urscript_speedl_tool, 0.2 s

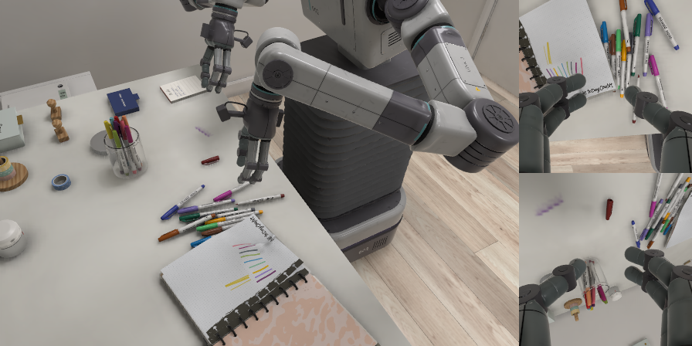R -119 601 877, -24 83 -50, 48 -35 -80, 40, tips 0 -29 146, 12 28 146, -12 28 146. L -28 602 591, -25 94 -21, -25 15 96, 40, tips 0 29 146, 12 -28 147, -12 -28 147. Camera 1530, 0 72 69, 100 0 0

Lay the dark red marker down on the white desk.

speedl(in_tool([-0.004, -0.004, -0.021, -0.05, -0.09, -0.01]), a=5) # right
rq_move(173) # right
set_thumb([0.000, 0.000, 0.000]) # right
set_index([0.000, 0.000, 0.000]) # right
set_middle([0.000, 0.000, 0.000]) # right
speedl(in_tool([0.022, -0.019, -0.013, 0.02, 0.04, 0.01]), a=5) # left
rq_move(174) # left
set_thumb([0.000, 0.000, 0.000]) # left
set_index([0.000, 0.000, 0.000]) # left
set_middle([0.000, 0.000, 0.000]) # left
